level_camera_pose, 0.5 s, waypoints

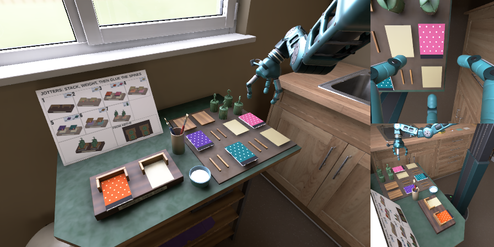R 331 382 726, 1 100 0, 100 -1 -4, 94, tips 0 -56 152, 48 28 153, -47 27 152. Base. Camera 551, -1 59 81, 100 2 0
R583596432501600500600499496094t500500500i500500500m500500500 B500500500

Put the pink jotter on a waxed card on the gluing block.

R582624432501600500600499496095t500499500
